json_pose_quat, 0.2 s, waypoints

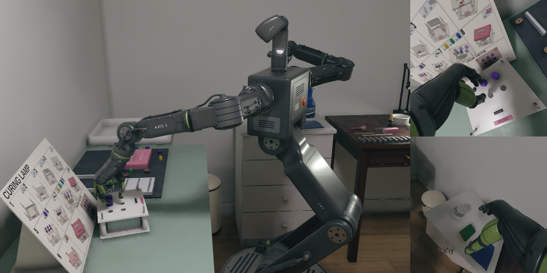R 219 -564 259, 2 -1 -100, 74 -67 2, 96, tips 15 -12 123, 21 106 124, 4 106 125, -13 107 122, -28 104 102. L 326 670 98, -13 -13 -98, -71 -68 19, 25, tips 15 -27 124, 24 -67 126, 6 -67 125, -10 -41 65, -22 -40 58. Base. Camera -467 1522 661, 45 -84 -31, -88 -47 -2
{"right": {"position": [0.219, -0.564, 0.259], "rotation": [0.009, 0.913, 0.408, 0.007], "gripper": 0.096, "thumb": [0.015, -0.012, 0.123], "index": [0.021, 0.106, 0.124], "middle": [0.004, 0.106, 0.125], "ring": [-0.013, 0.107, 0.122], "little": [-0.028, 0.104, 0.102]}, "left": {"position": [0.326, 0.670, 0.098], "rotation": [0.087, 0.915, -0.392, -0.033], "gripper": 0.025, "thumb": [0.015, -0.027, 0.124], "index": [0.024, -0.067, 0.126], "middle": [0.006, -0.067, 0.125], "ring": [-0.010, -0.041, 0.065], "little": [-0.022, -0.040, 0.058]}, "base": [0.000, 0.000, 0.000]}

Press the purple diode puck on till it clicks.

{"right": {"position": [0.219, -0.565, 0.259]}, "left": {"position": [0.326, 0.669, 0.087], "rotation": [0.090, 0.915, -0.392, -0.035], "gripper": 0.026, "thumb": [0.015, -0.026, 0.124], "index": [0.024, -0.068, 0.126], "ring": [-0.010, -0.041, 0.066]}}
